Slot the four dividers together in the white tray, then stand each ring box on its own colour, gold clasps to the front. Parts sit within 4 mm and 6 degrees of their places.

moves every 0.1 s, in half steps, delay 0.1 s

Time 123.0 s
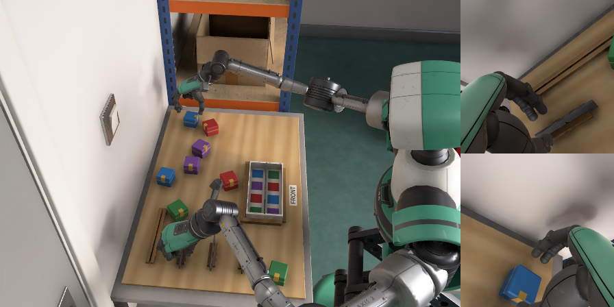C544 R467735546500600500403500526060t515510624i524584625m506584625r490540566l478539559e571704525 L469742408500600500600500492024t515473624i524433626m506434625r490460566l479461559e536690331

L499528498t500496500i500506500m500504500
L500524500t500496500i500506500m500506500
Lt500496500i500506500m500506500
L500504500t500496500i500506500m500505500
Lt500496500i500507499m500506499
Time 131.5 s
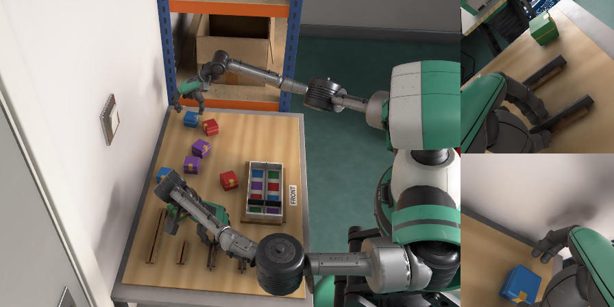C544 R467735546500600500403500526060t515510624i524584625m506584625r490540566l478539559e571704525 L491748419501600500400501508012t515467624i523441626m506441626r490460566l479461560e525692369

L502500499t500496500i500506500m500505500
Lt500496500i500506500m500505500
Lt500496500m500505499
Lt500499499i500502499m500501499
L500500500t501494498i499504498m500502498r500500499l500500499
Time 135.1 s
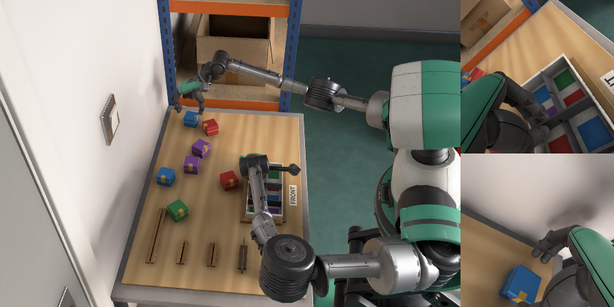C544 R467735546500600500403500526060t515510624i524584625m506584625r490540566l478539559e572704525 L521742469500600507492507401000t515462624i523448626m506448625r490457556l478458550e526679359

Lm500504499
L500508500499500498500
L501520502496498498500
L501526502e498504508
L500522500e499502506
L501516497e499502503
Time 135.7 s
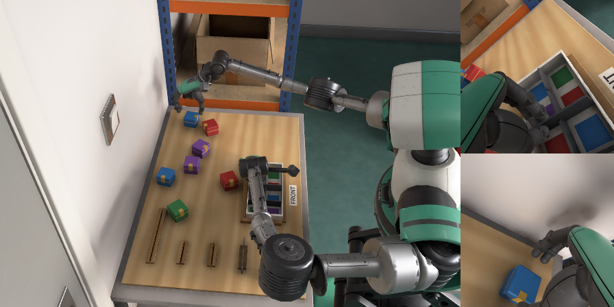C544 R467735546500600500403500526060t515510624i524584625m506584625r490540566l478539559e571704525 L521745469501600506493506400000t515462624i523449625m507447626r490457556l478458550e526680361

L501512497499500498500
Lt502490497m499505497
hold
Lt502491497i499504498m499504497
Lt501496499i500502499m500502499
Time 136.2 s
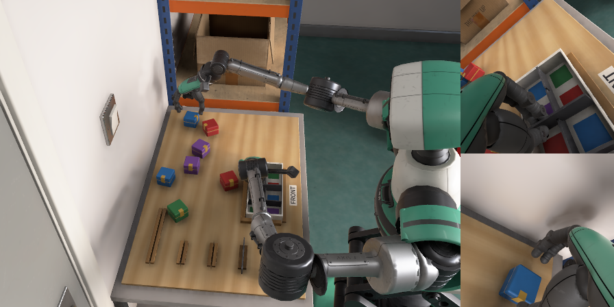C544 R467735546500600500403500526060t515510624i524584625m506584625r490540566l478539559e571704525 L521746469502600506493506400000t514461624i523449625m506447625r490457556l478458550e526680361

L499506498t500501500i500499500m500500501
Li500499500m500499501
Lt500502500i500498500m500498500
L502498499t500502500i500498500m500498500
L502492499t500505500i500495500m500495500
L506480499498500501500t500510500i500488500m500489500r500503503l500501501
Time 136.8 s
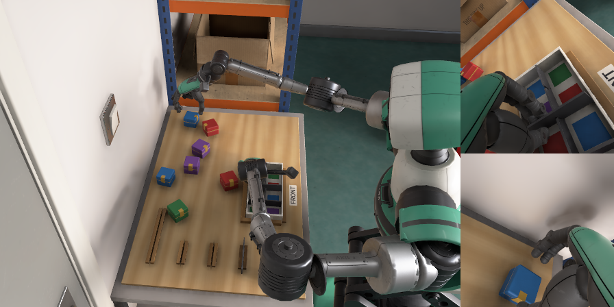C544 R467735546500600500403500526060t515510624i524584625m506584625r490540566l478539559e571704525 L521747469502600505493505400003t514464624i524446625m507445626r490457556l478458550e526680361

L511470498497502502500t501509500m500489499r500502506l501502505
L524466493495502503500t501505500i500492500r500501505l500502504
L536470485494500501500m500497500r500500503l501501506
L542480477494500501500r500500502
L538492474496502500500r500500502l500500504e507476484
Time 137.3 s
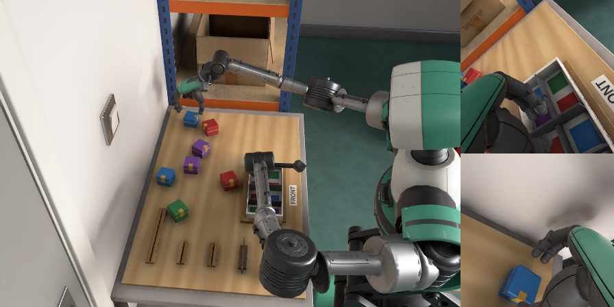C544 R467735546500600500403500526060t515510624i524584625m506584625r490540566l478539559e571704525 L526740467501600502493502400024t515473624i524434625m507433625r490459561l478461555e527675360

L527500479r500500502l500500502
L513502487r500500502
L505502492r500500502
Lr500500502
hold
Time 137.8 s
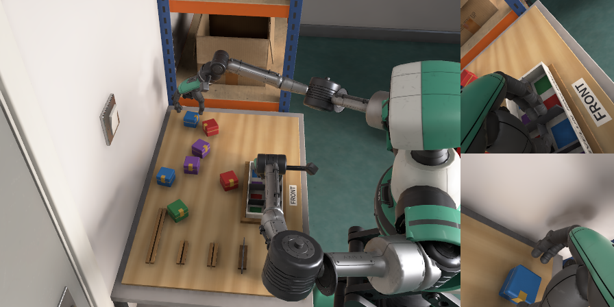C544 R467735546500600500403500526060t515510624i524584625m506584625r490540566l478539559e571704525 L531740463500600500492500400025t515473624i524434625m507433626r490460564l479461559e528672356

hold
hold
L502504499
L502506499
L500506500
L500506500
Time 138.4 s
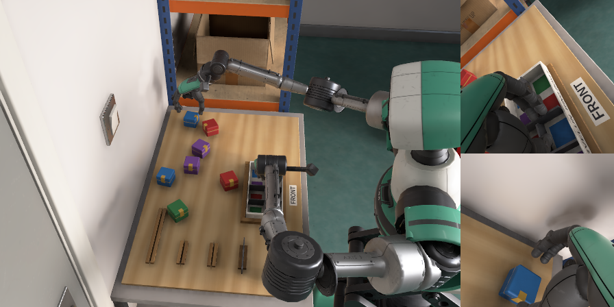C544 R467735546500600500403500526060t515510624i524584625m506584625r490540566l478539559e571704526 L532740462501600500492500400025t515473624i524434625m507433626r490460566l479461559e528672356

L500506500
L502506499
L500506500
L502506499
L500506500
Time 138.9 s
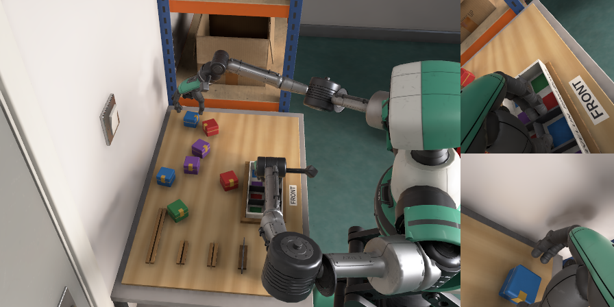C544 R467735546500600500403500526060t515510624i524584625m506584625r490540566l478539559e571704526 L532742462501600500492500400025t515473624i524434625m507433626r490460566l479461559e528673357

L500504500
L500502500
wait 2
R499498498 L502484499
R496498498 L501468497498502501500
R499500503 L495466489500512500500
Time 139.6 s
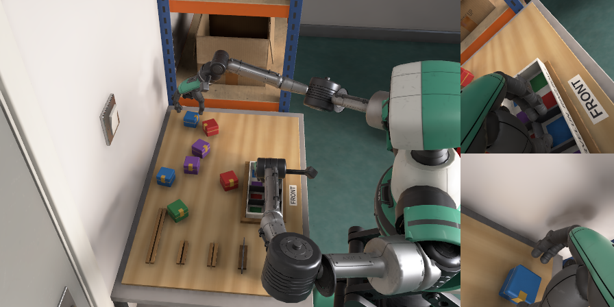C544 R467735546500600500403500526060t515510624i524584625m506584625r490540566l478539559e571704525 L532742462501600500492500400025t515473624i524434625m507433625r490460566l479461559e528673356

R505504509498502501500 L489476474500526500500
R505504509 L475484447498552501500e500556465
R502502503 L462486422498576501500e501566464
L455492408499592498500e501554478
L455492403499598498500e500532496
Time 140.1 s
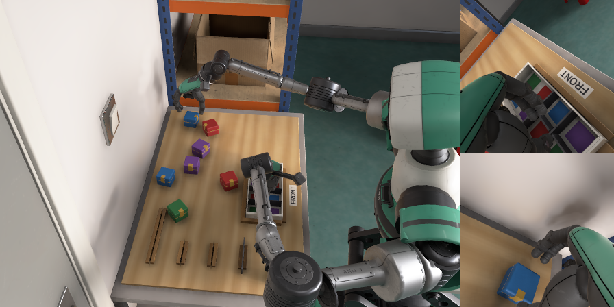C544 R467736547499600500404500526060t515510624i524584625m506584625r490540566l478539559e572704526 L527736452499600499459499409025t515473624i524434625m507433626r490460566l479461559e528681350

L455498403497600499500e496518512
L456500405497598499500e495508519
L457506407497596499500e495496522
L459512410497590499500e495492519
L467526431497570499500e497500514
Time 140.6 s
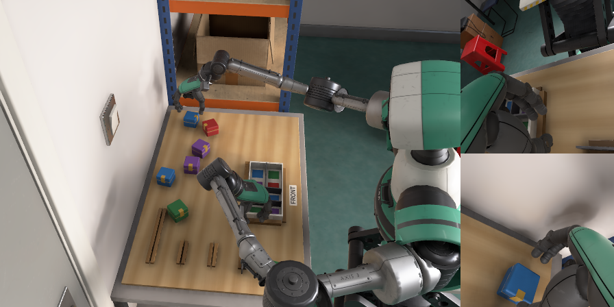C544 R467735547499600500404499526060t515510624i524584625m506584625r490540566l478539559e572704526 L516736428500600501404500472025t515473624i524434625m507433626r490460566l479461559e528686350

L478536457496544500500
L490528480497522502500
L498512492
hold
hold
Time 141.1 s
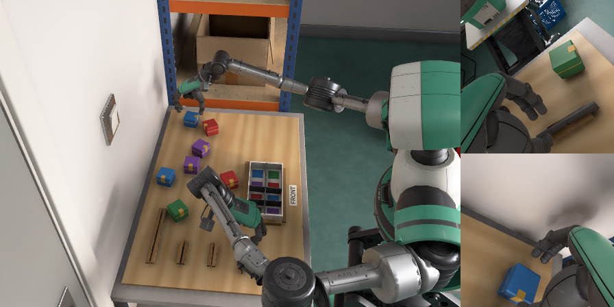C544 R467736547500600500404500526060t515510624i524584625m506584625r490540566l478539559e572704526 L511742417500600500400500508025t515473624i524434625m507433626r490460566l479461559e527687352

L500512500t500498500i500503500m500503500
L499524503t500496500i500505500m500506500
L499530503i500505500
L500524500t500497501i500505500m500506500
L502516499t500497501i500505500m500506500
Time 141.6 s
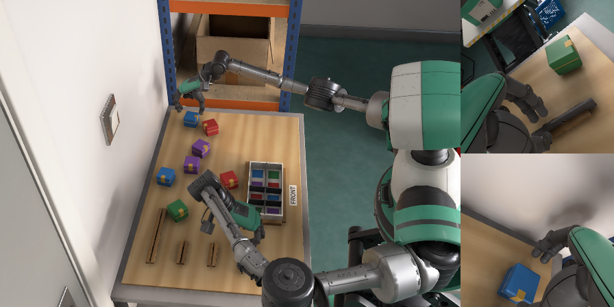C544 R467736547500600500404500526060t515510624i524584625m506584625r490540566l478539559e572704526 L511746418500600500400500508017t515470624i524438625m507438626r490460566l479461559e527689353

Lt500496500i500505500m500506500
Lt500494500i500505500m500506500
L500498500t500494500i500505500m500506500
Lt500495500i500506500
Lt500494500
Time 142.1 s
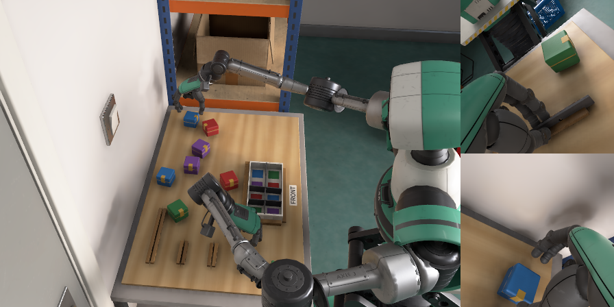C544 R467736547499600500404500526060t515510624i524584625m506584625r490540566l478539559e572704526 L511748418500600500400500508003t515464625i524445626m507447626r490460566l479461559e527690353

Lt500495498i499502499m499503498
Lt500491497i499503498m499505497r500500498l500500499
Lt501488495i498504497m499507496r500500497l501500497
L500496500
L500480500t501488496i499505498m500507497r500500497
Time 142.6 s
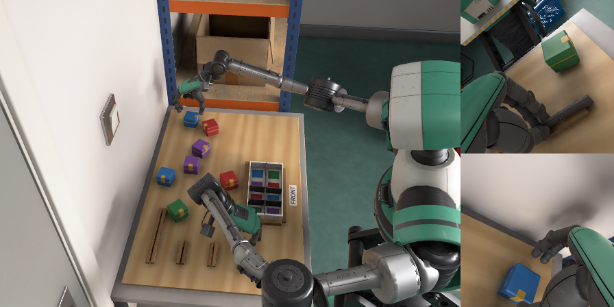C544 R467736547500600500404500526060t515510624i524584625m506584625r490540566l478539559e572704526 L511748417500600500400500508000t515462625i523448625m506448626r490460564l479461558e527690353

L500460500r500500497l500500498
L502448499l500500498e501474497
L504448502500498500500i499506498r500500497l500500498
L504458518499488498500l500499498
L507472538499472498500r500499497l500499498
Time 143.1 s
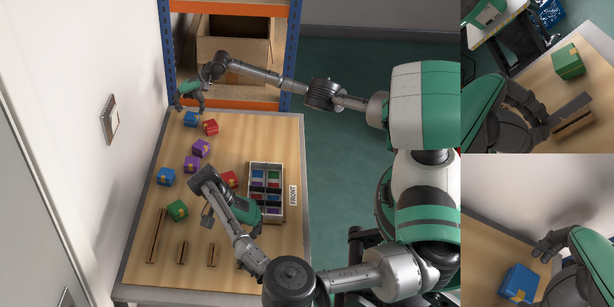C544 R467735547499600500404500526060t515510624i524584625m506584625r490540566l478539559e572704526 L511738418500600500400500507000t515462624i524448625m507448626r490460560l479461554e527685352

L514482576501446497500
L522488609502422496500l500499498e497498518
L527492629502408496500r499499499e496494521
L528494633503404498500e498492515
L529498635506402499500e497490518
